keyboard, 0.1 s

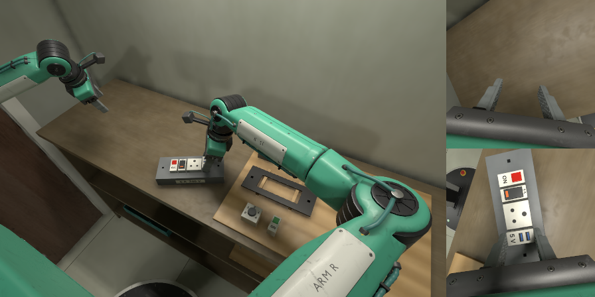R -76 572 446, -35 94 -2, -1 2 100, 44. L -440 489 653, 7 94 34, 43 28 -86, 61. Base. Camera 635, -3 76 65, 100 4 0

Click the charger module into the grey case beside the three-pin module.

R> f2 x9
